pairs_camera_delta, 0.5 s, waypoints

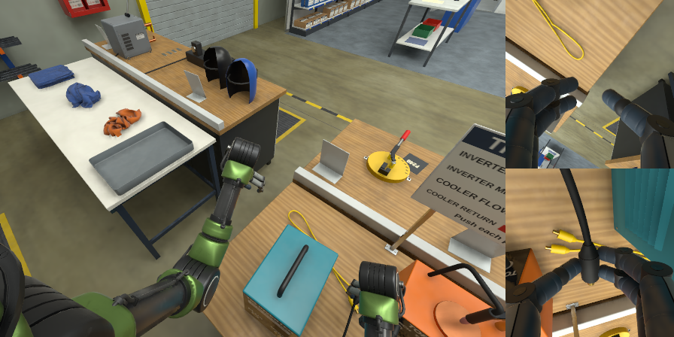R 329 396 716, -6 43 90, -74 -62 25, 15, tips 0 -16 144, 12 16 146, -12 15 146. L 4 66 841, 41 48 78, -88 -1 47, 27, tips 0 23 146, 12 -21 146, -12 -22 147. Base. Camera 978, 0 -67 -74

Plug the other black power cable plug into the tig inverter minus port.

R: position x=-109 y=+83 z=-68 rotation rx=-2.9 ry=-11.3 rz=+4.3 grip=-15 thumb thumb_x=+0 thumb_y=+30 thumb_z=-17 index index_x=+0 index_y=-26 index_z=-13 middle middle_x=+0 middle_y=-26 middle_z=-13 | L: position x=+0 y=+0 z=+0 grip=-1 thumb thumb_x=+0 thumb_y=+0 thumb_z=+0 index index_x=+0 index_y=+0 index_z=+0 middle middle_x=+0 middle_y=+0 middle_z=-1 | base forward=+0 left=+0 turn_left=+0.0
